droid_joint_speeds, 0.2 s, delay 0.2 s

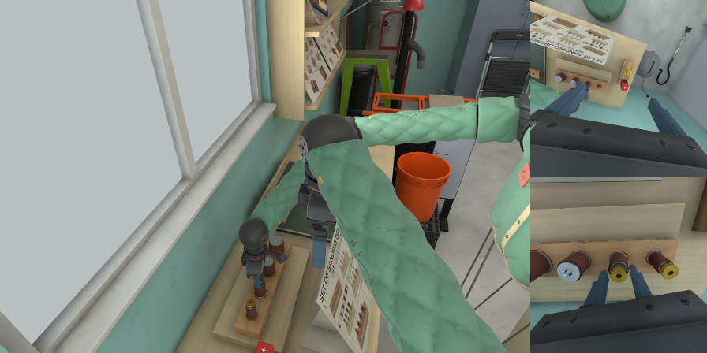R joints 78 11 -97 75 -100 78 -121, 833 133 148, 0 1 -100, -14 99 1, 37. L joints 105 64 -83 121 106 -104 60, 619 319 583, 0 0 -100, 0 100 0, 110. Torso joints 864. Base. Camera 581 770 1058, 25 -77 -59, -96 -26 -6

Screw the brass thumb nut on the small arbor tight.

[0.00, 0.00, 0.00, 0.00, 0.00, 0.00, 0.01, 1.00, 0.00, 0.00, 0.00, 0.00, 0.00, 0.00, 0.00, 0.00, 0.000, 0.000, 0.000, 0.00]
